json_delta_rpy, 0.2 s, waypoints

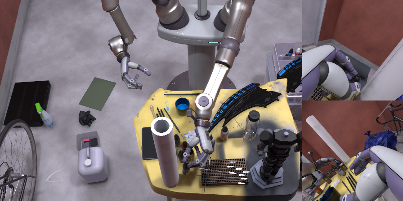R 522 -214 124, 30 92 -26, 95 -30 5, 65, tips 17 11 137, 26 92 138, 5 92 138, -11 31 88. L 903 48 114, 66 -55 -51, -66 -76 -2, 13, tips 18 -37 137, 24 -66 137, 5 -67 138, -11 -28 70. Camera 1478 159 1423, -53 -20 -82, -19 98 -11

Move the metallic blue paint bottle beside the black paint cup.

{"right": {"position": {"x": -0.1, "y": -0.1, "z": 0.1}, "rotation": {"roll": 0.2, "pitch": 0.1, "yaw": -0.1}, "thumb": {"thumb_x": 0.1, "thumb_y": -0.2, "thumb_z": 0.0}, "index": {"index_x": 0.1, "index_y": -0.2, "index_z": 0.0}, "middle": {"middle_x": 0.0, "middle_y": 0.2, "middle_z": 0.0}, "ring": {"ring_x": 0.0, "ring_y": 0.7, "ring_z": -0.1}}, "left": {"position": {"x": -4.6, "y": -0.5, "z": 21.6}, "rotation": {"roll": 1.2, "pitch": 1.0, "yaw": -2.0}, "grip": 0.00, "thumb": {"thumb_x": -0.2, "thumb_y": -14.7, "thumb_z": -4.9}, "index": {"index_x": -1.0, "index_y": 6.7, "index_z": -2.1}, "middle": {"middle_x": 0.0, "middle_y": 8.7, "middle_z": -4.0}, "ring": {"ring_x": 0.1, "ring_y": -0.1, "ring_z": -0.3}}}
